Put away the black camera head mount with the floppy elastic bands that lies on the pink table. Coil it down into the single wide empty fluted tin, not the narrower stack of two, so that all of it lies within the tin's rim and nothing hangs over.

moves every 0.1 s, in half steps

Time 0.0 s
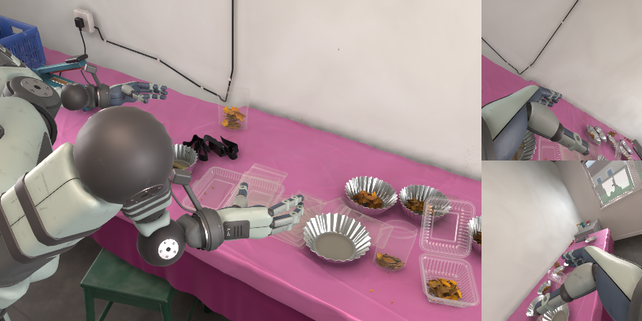C536 R509627400544514589590495457081t513490603i518589604m503590605r489590602e469565340 L441644521594503467468483407081t513510603i518411604m503411605r489410602e342595500

R499498497 L499498497
L503502499502500501500t500498501i500501501m500501500r500502500
R497500498 L509508504504500505500t500491503i500505502m500503501
L521520509509502508500t500497501i500501501m500501500
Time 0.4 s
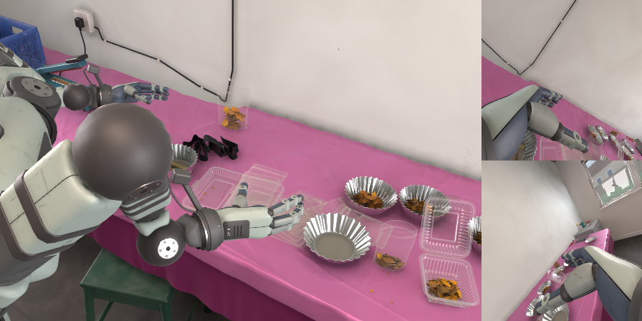C536 R509627399544514589590495457081t513490603i518589604m503590605r489590602e469565341 L443646522594506467468485407080t513506605i518414605m503412606r489412602e342595501

L532530514514504514500t500490502i500505501m500504500
L543540519518504519500t500504499i500498500m500500499
L552550522522504524500
L557554526523504527500
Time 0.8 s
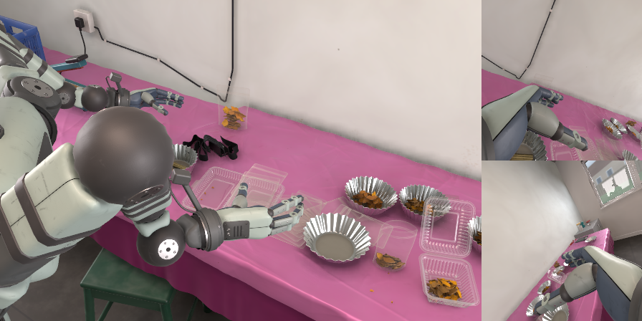C536 R509627400544514589590495457081t513490603i518589604m503590605r489590602e469566340 L453656527591525466466493406080t513507604i518415606m503413605r489412602e350599508

L559556527523504527500m500499500
L560556525526504526500
L560554525526504526500
L560554525524504525500
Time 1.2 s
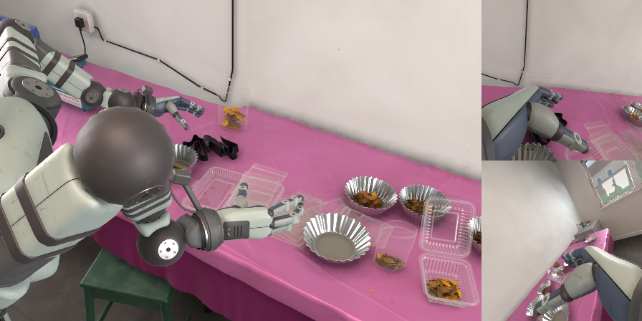C536 R509627399544514589590495457081t513490603i518589604m503590605r489590602e469565340 L467669534583548470464503407081t513509604i518414605m503412605r489412602e361606516

L560556525524504525500
L560556525526504526500
L560554525526504526500
L556548525522504524500
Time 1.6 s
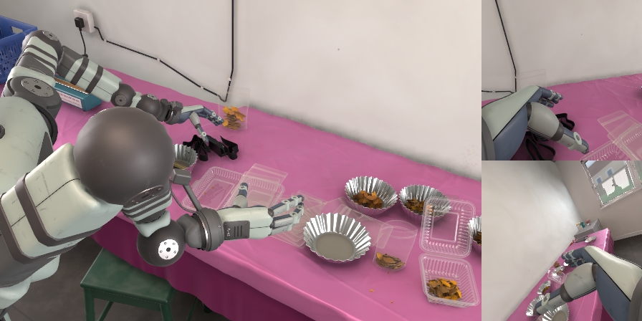C536 R509627399544514589590495457081t513490603i518589604m503590605r489590602e469565340 L480682540571567478460512409081t513509604i518414605m503412605r489412602e374615522

L549542520519504522500
L534532513515502517500
R497498498 L523520508511502509500
R497498498 L511510505507500504500
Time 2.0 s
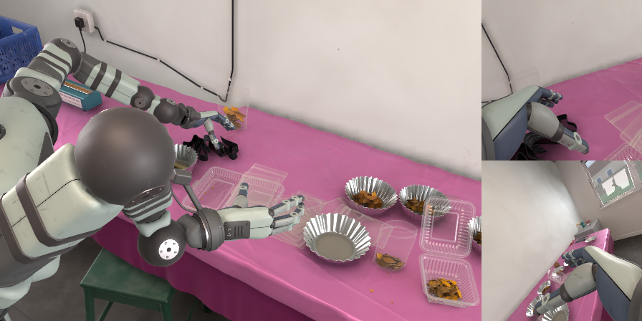C536 R509627399544514589590495457081t513490603i518589604m503590605r489590602e469565339 L487689544563576483457517411081t513509604i518414605m503412605r489412602e384620523

hold
L499498497500500500500
hold
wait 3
L498496496
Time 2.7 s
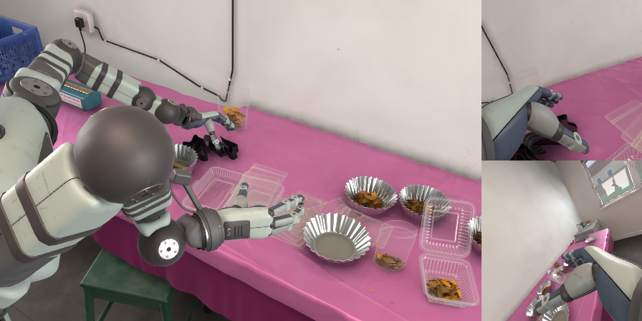C536 R509627399544514589590495457081t513490603i518589604m503590605r489590602e469565340 L487689544562576484457517411081t513509604i518414605m503412605r489412602e385621523

hold
L498496496
hold
hold
L504504505
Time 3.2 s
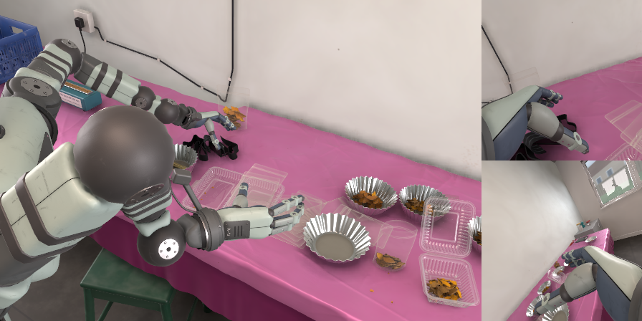C536 R509627399544514589590495457081t513490603i518589604m503590605r489590602e469565340 L487689543562576484457517411081t513509604i518414605m503412605r489412602e385621523

L509512511
L517524518
L522532524
L522540522
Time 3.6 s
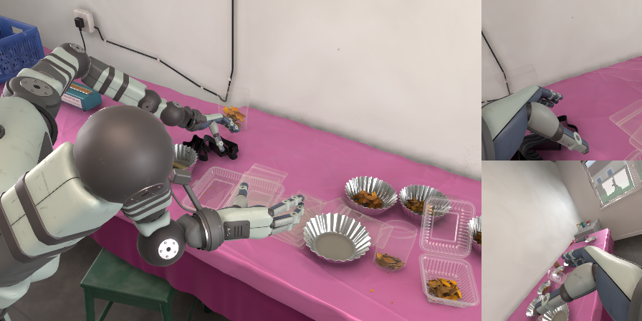C536 R509627399544514589590495457081t513490603i518589604m503590605r489590602e469565340 L491694547562576484457517411081t513509604i518414605m503412605r489412602e390624523

L515544517
L508542510
L501536503502500501500
L498526499
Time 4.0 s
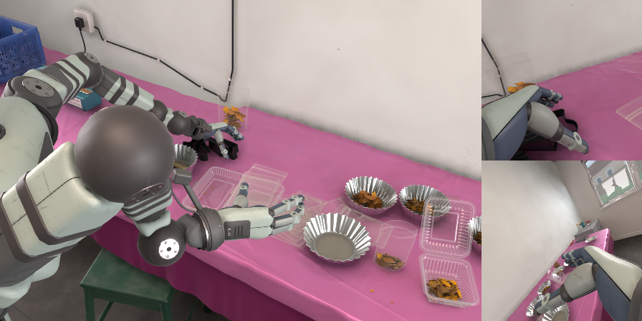C536 R509627399544514589590495457081t513490603i518589604m503590605r489590602e469565340 L493703550562577484456517412081t513509604i518414605m503412605r489412602e396629523

L499516497e509518497
Le504512498
L498500499
hold
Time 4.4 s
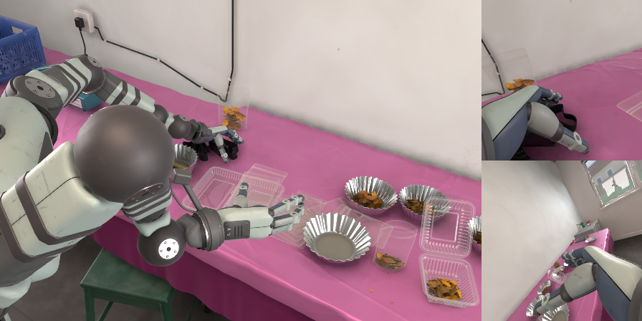C536 R509627399544514589590495457081t513490603i518589604m503590605r489590602e469565340 L493706550562577484457517412081t513509604i518414605m503412605r489412602e397631522

hold
Lt500499500i500499500m500502500r500502500
Lt500496501i500503500m500506500r500505500
Lt500494501r500505500
Lt500493501i500504500m500506501r500505500
Lt500495500i500504500m500506500r500505500
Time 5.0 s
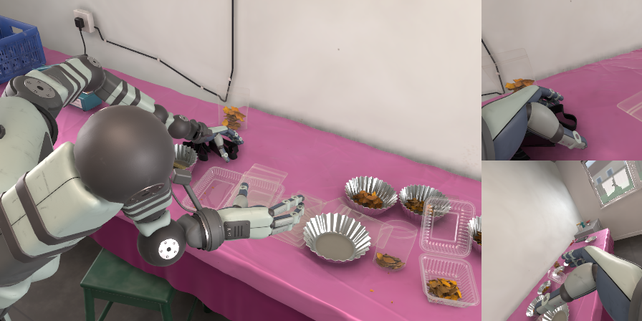C536 R509627399544514589590495457081t513490603i518589604m503590605r489590602e469565340 L493706550562577484457517412073t513503605i518418606m503418605r490417602e397631522

Lt500497500i500504500m500505500r500505500
Lt500497500i500504500m500505500r500505500
Lt500496500i500504500m500505500r500505500
Li500504500m500505500r500505500
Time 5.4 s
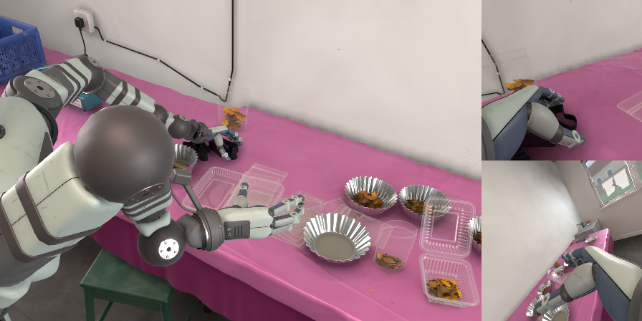C536 R509627399544514589590495457081t513490603i518589604m503590605r489590602e469565340 L493706550562577484457517412063t513499605i518423606m503424605r490423602e397631522

Lt500497500i500504500m500505500r500505500
Lt500497500i500504500m500505500r500505500
Lt500497500i500504500m500505500r500505500
Lt500497500i500504500m500505500r500505500
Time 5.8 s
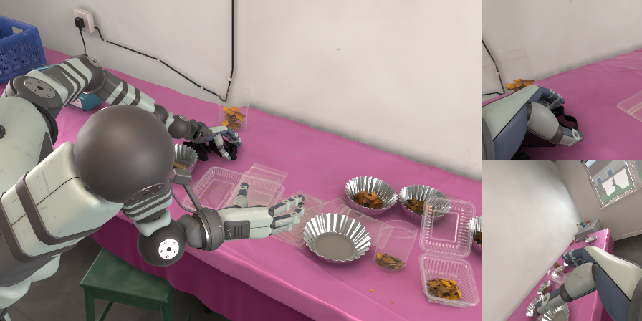C536 R509627399544514589590495457081t513490603i518589604m503590605r489590602e469565340 L493706550562577484457517412053t513495605i517428606m504431605r490430602e397631522

Lt500497500i500504500m500505500r500505500
Lt500497500i500504500m500505500r500505500
Lt500497500i500504500m500505500r500505500
Lt500496500i500505500m500505500r500505500
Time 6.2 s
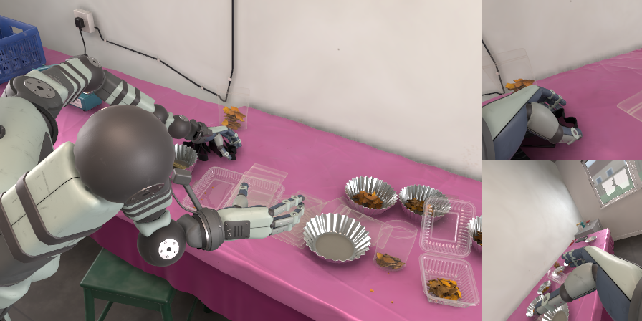C536 R509627399544514589590495457081t513490603i518589604m503590605r489590602e469565340 L493706550562577484457517412045t513492605i517433606m504437605r490435602e397631522

Li500505500m500505500r500505500
Lt500496500i500506500m500505500r500505500
Lt500495500i500506500m500505500r500505500
Li500506500m500505500r500505500
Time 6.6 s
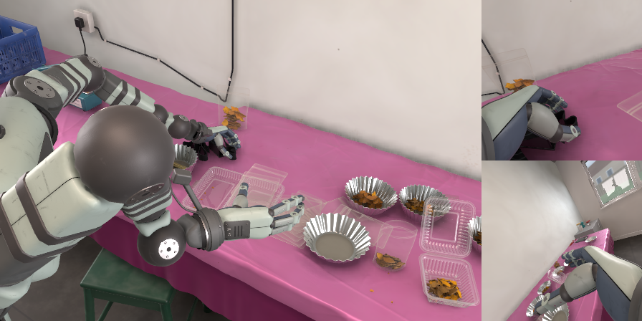C536 R509627399544514589590495457081t513490603i518589604m503590605r489590602e469565340 L493706550562577484457517412034t513488605i517440606m504443605r490441602e397631522

Lt500495500i500506500m500505500r500505500
Lt499494500i500506500m500505500r500505500
Lt499494500i500506500m500505500r500505500
Lt500493500i500506500m500505500r500505500
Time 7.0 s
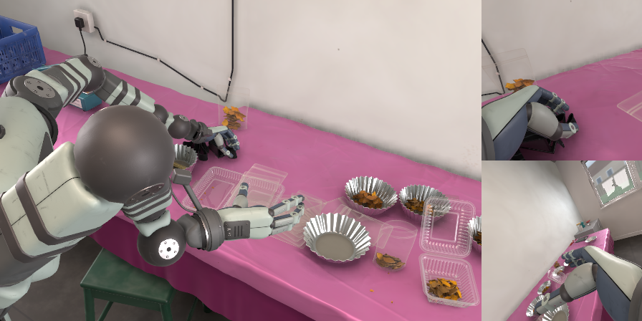C536 R509627399544514589590495457081t513490603i518589604m503590605r489590602e469565340 L493706550562577484457517412022t513482605i517447606m504448605r490447602e397631522

Lt500493500i500507500m500505500r500505500
Lt500493500i500507500m500505500r500506500
Lt500493500i500507500m500505500r500506500
Lt500493500i500507499m500506500r500506500
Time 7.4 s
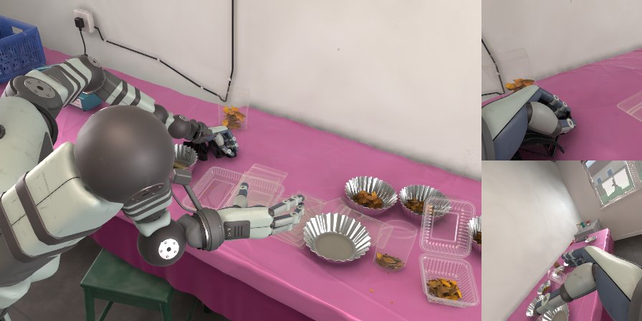C536 R509627399544514589590495457081t513490603i518589604m503590605r489590602e469565340 L493706550562577484457517412008t513475605i517454606m504454606r490453603e397631522

Lt500493499i500508498m500506499r500506500
Lt500492499m500506499r500506499
Lt500492499r500506499
Lt500491498i499505498m500502499
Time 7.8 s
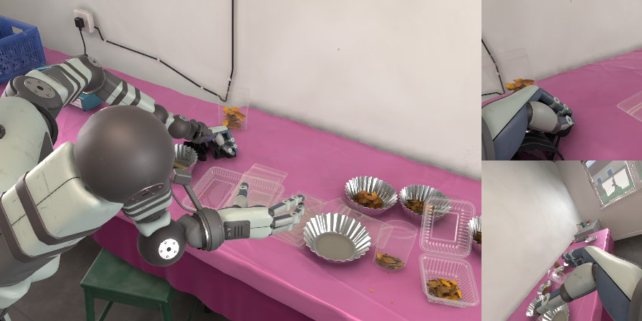C536 R509627399544514589590495457081t513490603i518589604m503590605r489590602e469565340 L493706550562577484457517412000t513471606i518458605m503459606r489460602e397631522

Lt502478491i498513494m500506496
Lt504466483i497520490m501510494
Lt505463479i497523487m501512493
Lm502511494
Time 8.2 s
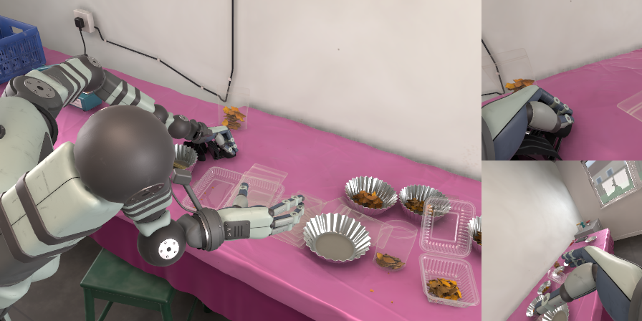C536 R509627399544514589590495457081t513490603i518589604m503590605r489590602e469565340 L493706550562577484457517412000t513469605i519458605m503460605r489462602e397631522

hold
hold
hold
Li496523487
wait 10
L501494498
L506488499
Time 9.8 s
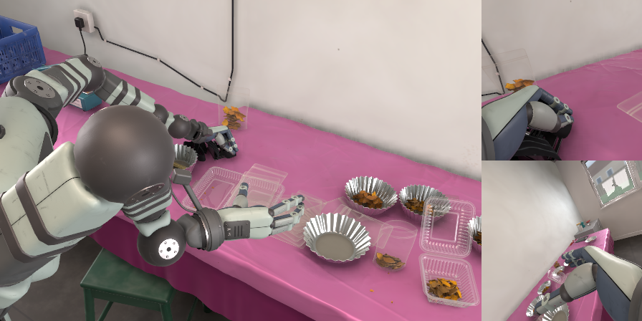C536 R509627399544514589590495457081t513490603i518589604m503590605r489590602e469565340 L494705550562577484456517412000t513469605i519458605m503460605r489462602e397631522

L513476499
L518466498
L523454498
L526446498
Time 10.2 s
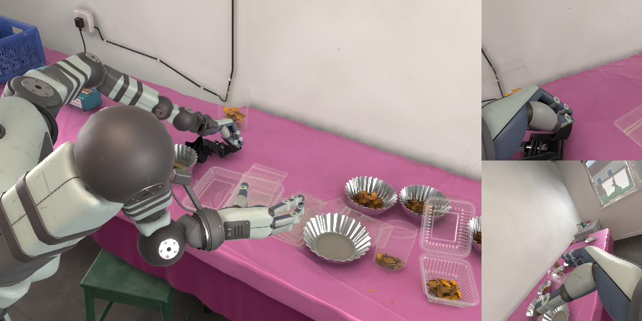C536 R509627399544514589590495457081t513490603i518589604m503590605r489590602e469565340 L498698550562577484457517411000t513468605i519458605m503460605r489462602e397629523

L523444498
L520450499
L514462497
L509474497
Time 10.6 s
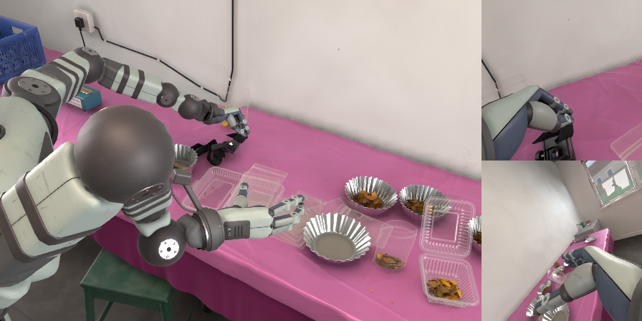C536 R509627399544514589590495457081t513490603i518589604m503590605r489590602e469565340 L502689550562577484457516411000t513468605i519458605m503460605r489462602e398626523

L504486498
hold
hold
hold
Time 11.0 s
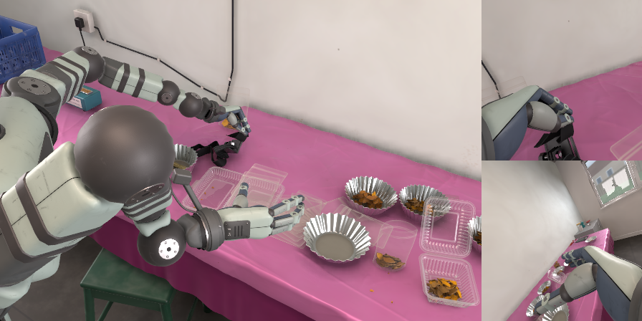C536 R509627399544514589590495457081t513490603i518589604m503590605r489590602e469565340 L503688550562577484457517411000t513468605i519458605m503460605r489462602e398625523

hold
L503494499
L509490504
L519482510
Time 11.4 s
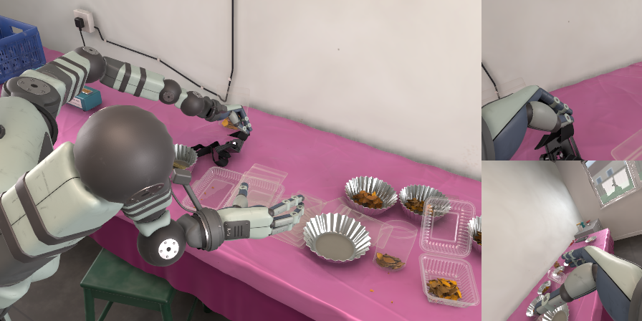C536 R509627399544514589590495457081t513490603i518589604m503590605r489590602e469565340 L504687551562577484457516411000t513468605i519458605m503460605r489462602e399626523

L526476515
L528474516
L528474516
L521478512
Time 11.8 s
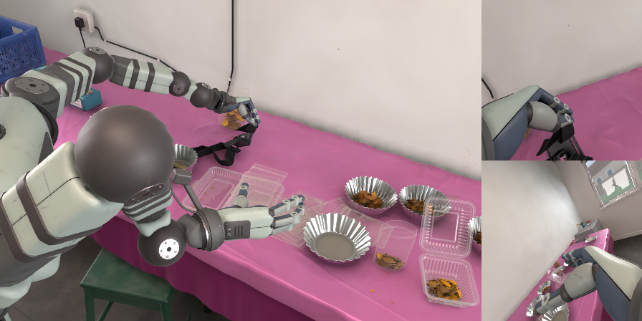C536 R509627399544514589590495457081t513490603i518589604m503590605r489590602e469565340 L510682555562577484457516411000t513468605i519458605m503460605r489462602e404625523

L513486506
hold
L501496498
hold
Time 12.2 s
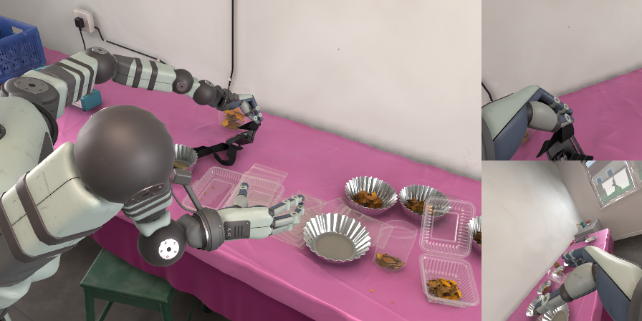C536 R509627399544514589590495457081t513490603i518589604m503590605r489590602e469565340 L512681556562577484457516411000t513468605i519458605m503460605r489462602e405625522

hold
hold
hold
L500494500
L503492502
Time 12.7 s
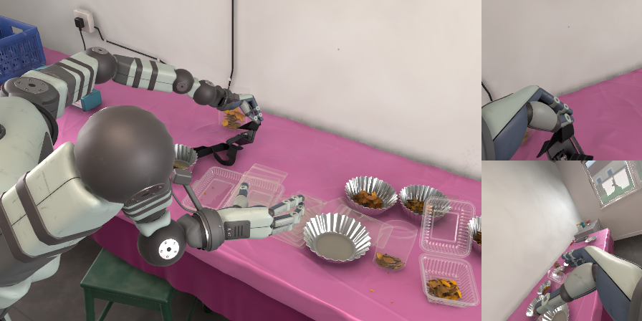C536 R509627399544514589590495457081t513490603i518589604m503590605r489590602e469565340 L512681556562577484457516411000t513468605i519458605m503460605r489462602e406625522

L509486504
L514482507e519506496
L516478508e518506495
L516482508
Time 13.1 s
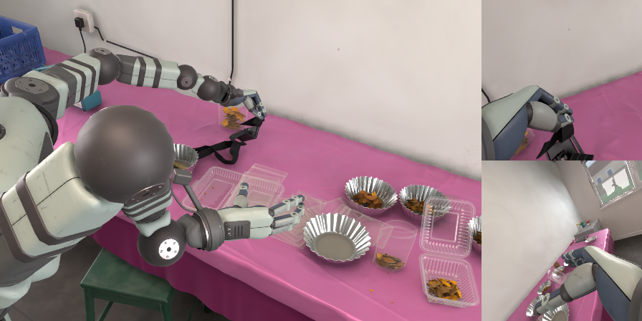C536 R509627399544514589590495457081t513490603i518589604m503590605r489590602e469565340 L515678558562577484457516411000t513468605i519458605m503460605r489462602e408626522

L512484508
L507488504
hold
L499496497
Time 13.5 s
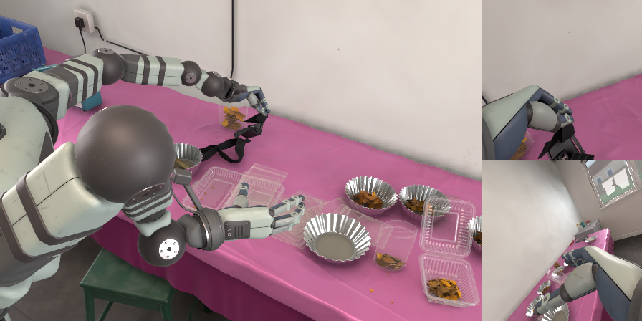C536 R509627399544514589590495457081t513490603i518589604m503590605r489590602e469565340 L517676559562577484457516411000t513468605i519458605m503460605r489462602e411626521

hold
hold
hold
L488490497
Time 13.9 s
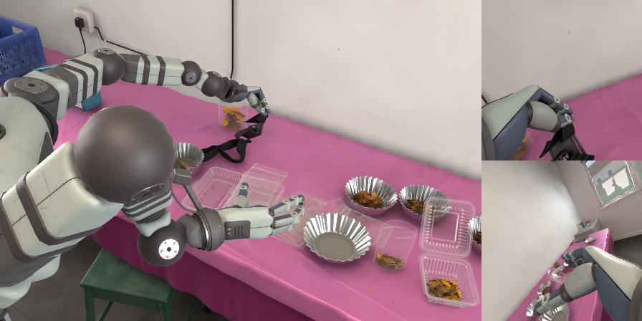C536 R509627399544514589590495457081t513490603i518589604m503590605r489590602e469565340 L517676559562577484457516411000t513468605i519458605m503460605r489462602e411626521

L477480495
L462464492
L449452490
L436442489
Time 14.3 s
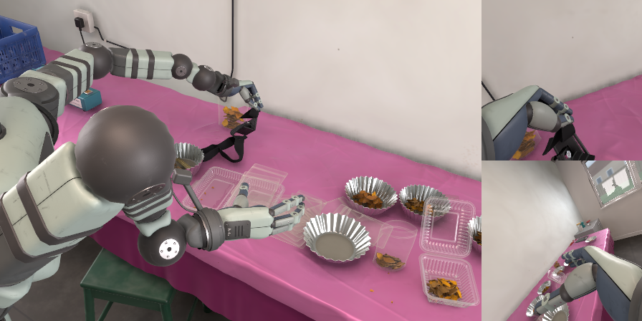C536 R509627399544514589590495457081t513490603i518589604m503590605r489590602e469565340 L510669558562577484457516411000t513468605i519458605m503460605r489462602e402622523

L427436488
L422436487
L422440484
L423446483
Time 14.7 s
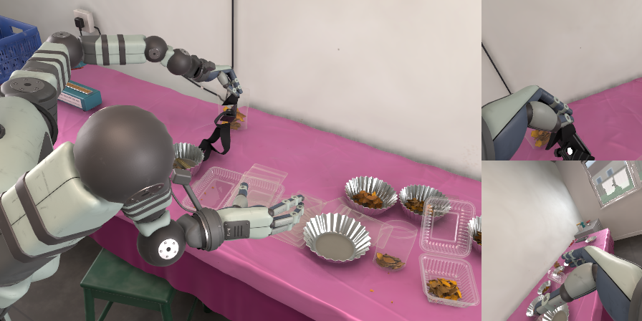C536 R509627399544514589590495457081t513490603i518589604m503590605r489590602e469565340 L493656556562577484457517411000t513468605i519458605m503460605r489462602e384616524

L423450483
L431454485
L444456487
L459460490
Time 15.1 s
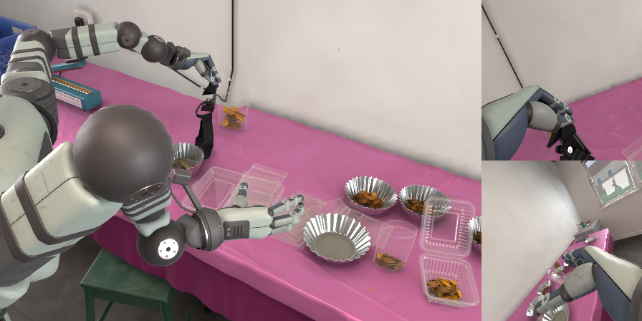C536 R509627399544514589590495457081t513490603i518589604m503590605r489590602e469565340 L479647553562577484457517411000t513468605i519458605m503460605r489462602e370614520

L471462493
L483466496e492488494
L491466496e500488500
L492470494e502498501
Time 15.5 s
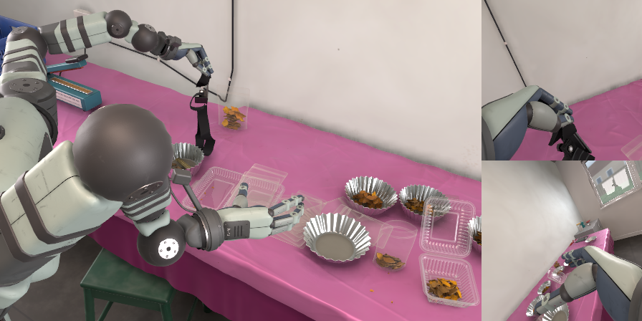C536 R509627399544514589590495457081t513490603i518589604m503590605r489590602e469565340 L474640552562577484457516411000t513468605i519458605m503460605r489462602e367612519

L493472496
L495482497
L497486498
L498492499502500501500
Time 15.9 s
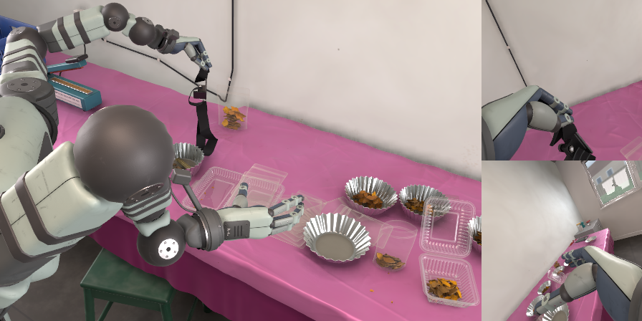C536 R509627399544514589590495457081t513490603i518589604m503590605r489590602e469565340 L473636552562577484457516411000t513468605i519458605m503460605r489462602e366612519

hold
hold
hold
hold
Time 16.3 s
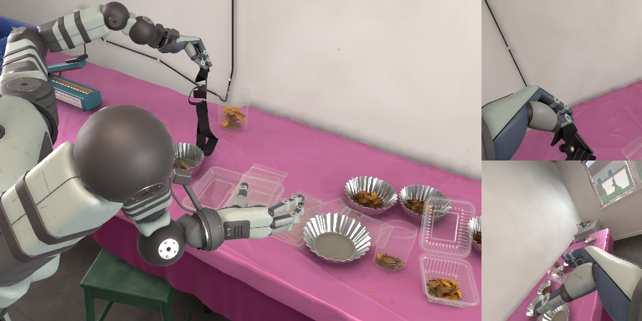C536 R509627399544514589590495457081t513490603i518589604m503590605r489590602e469565340 L474635552562577484457516411000t513468605i519458605m503460605r489462602e367612519

L498494496
L498490496
L498484496
L498478496
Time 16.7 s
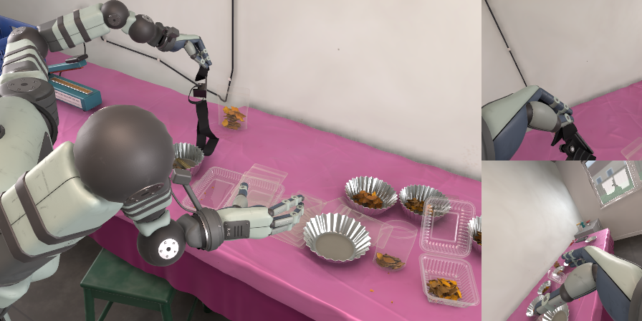C536 R509627399544514589590495457081t513490603i518589604m503590605r489590602e469565340 L473634552562577484457516411000t513468605i519458605m503460605r489462602e367612519

L499476497
L499478497
L499482497
L498486499
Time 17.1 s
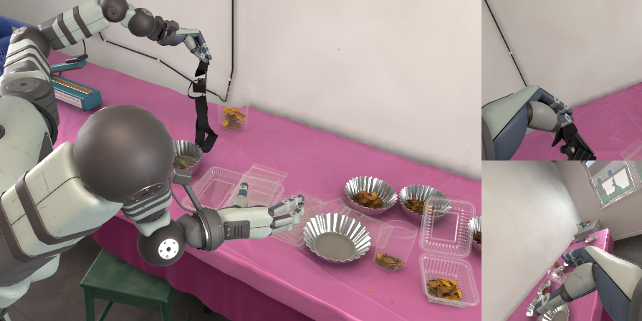C536 R509627399544514589590495457081t513490603i518589604m503590605r489590602e469565340 L474630552562577484457516411000t513468605i519458605m503460605r489462602e368612520

hold
hold
L498498496
hold
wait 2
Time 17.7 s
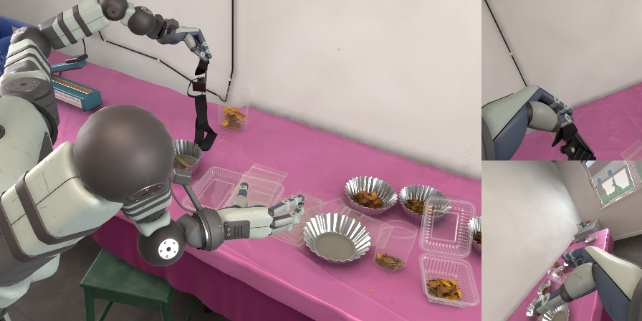C536 R509627399544514589590495457081t513490603i518589604m503590605r489590602e469565340 L473629552562577484457516411000t513468605i519458605m503460605r489462602e369612520

hold
L503498499
L509500504
L518504509
L523508513
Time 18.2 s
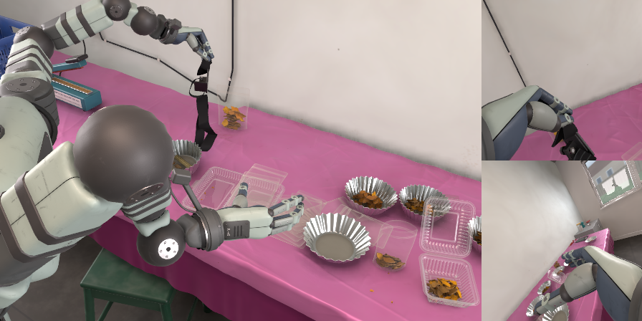C536 R509627399544514589590495457081t513490603i518589604m503590605r489590602e469565340 L476630553562577484457516411000t513468605i519458605m503460605r489462602e371612521

L526508515
L528508516
L526508515
L524510514
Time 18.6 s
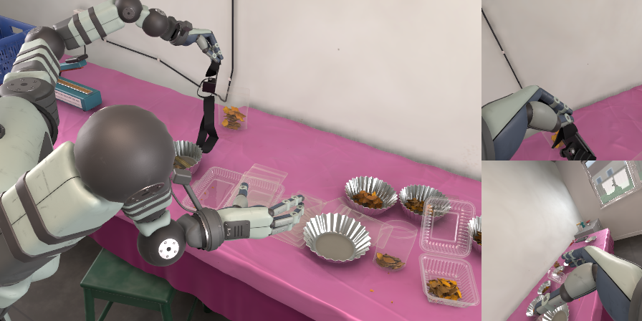C536 R509627400544514589590495457081t513490603i518589604m503590605r489590602e469565340 L482632557562577484456516411000t513468605i519458605m503460605r489462602e377613522

L523512513
L520512513
L518510512
L518510509
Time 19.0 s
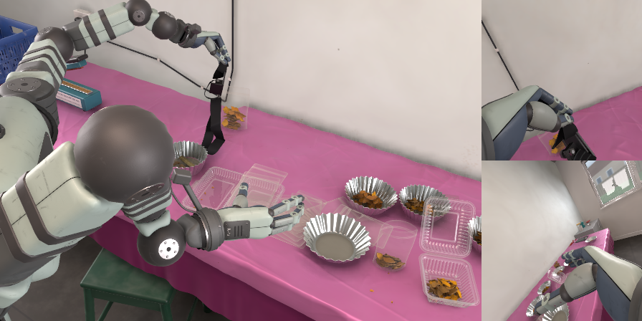C536 R509627399544514589590495457081t513490603i518589604m503590605r489590602e469565340 L487635560562577484457516411000t513468605i519458605m503460605r489462602e382613523

L513508506
L507502504
L503500499501500498500
L499498497
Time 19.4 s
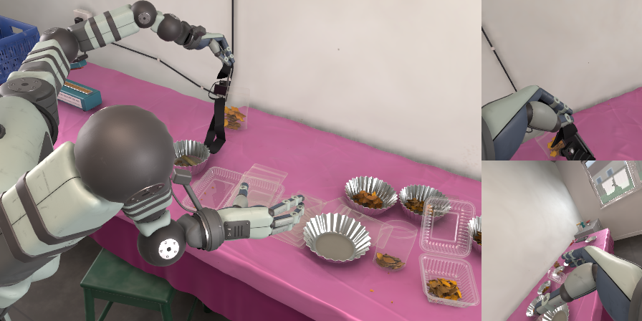C536 R509627399544514589590495457081t513490603i518589604m503590605r489590602e469565340 L489637562562577484457517411000t513468605i519458605m503460605r489462602e384614523

hold
hold
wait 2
R497500498
R497504498
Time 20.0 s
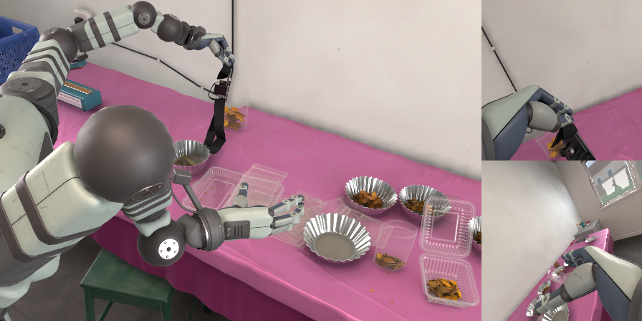C536 R509627399544514589590495457081t513490603i518589604m503590605r489590602e469565340 L489637562562577484457517411000t513468605i519458605m503460605r489462602e384614523

R497510498e502514501 L498496496e507512500
R498516496e499518504 Le511520502
R497520498e497522505 L498496499e513522502
R498524499e501526503 Le513524502
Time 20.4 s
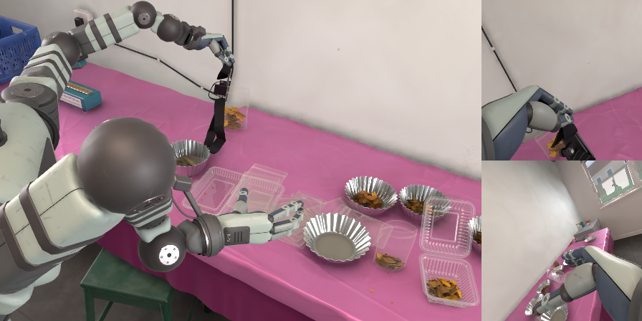C536 R509630399544514589590495457081t513490603i518589604m503590605r489590602e469569340 L489637562562577484457517411000t513468605i519458605m503460605r489462602e385617524

R498530499e501532503 Le516528501
R497534498e501534503 L499496497e518532502
R497538498e501538503 L499494497e521532502
R497540498e501540503 Le521532502
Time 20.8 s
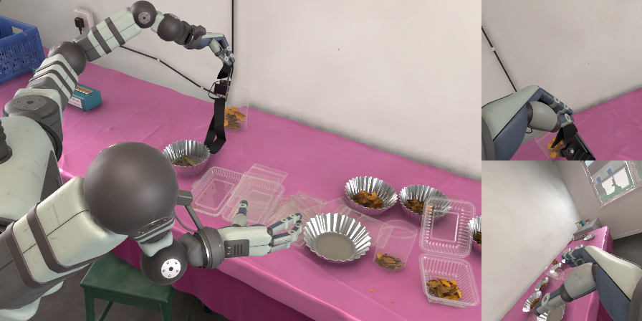C536 R509638399544514589590495457081t513490603i518589604m503590605r489590602e469576340 L489637562562577484457516411000t513468605i519458605m503460605r489462602e387624524

R497540498e502542501 Le523532501
R497540498e503544499 L499496497e524532499
R497542498e502544501 L498496499e526530500
R497542498e501542503 L498496499e527530499
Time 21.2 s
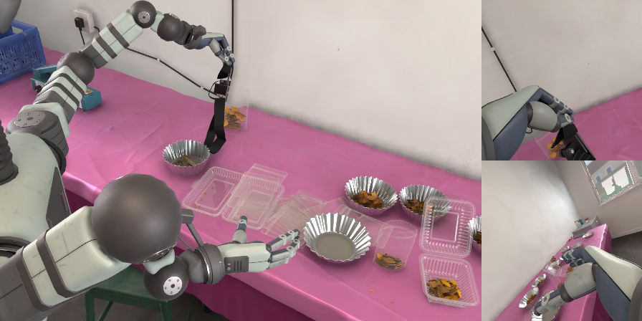C536 R509647399544514589590495457081t513490603i518589604m503590605r489590602e470586339 L489637562562577484456516411000t513468605i519458605m503460605r489462602e392631524

R497540498e499542504 L498496499502498501500e527528499
R497538498e497540508 Le528528497
R497534498e496536507 Le527526496
R498530499e498532503 Le524520497
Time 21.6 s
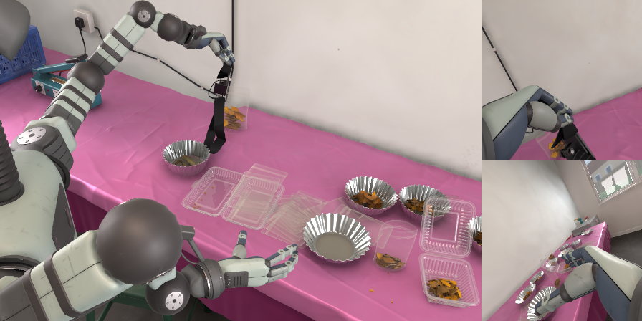C536 R509656399544514589590495457081t513490603i518589604m503590605r489590602e469594340 L489637562562577484457516411000t513468605i519458605m503460605r489462602e397637523

R498528499e501528503 Le518516498
R497524498e502524504 Le514512497
R497518498e502520504 Le511510498
R497512498e501514503
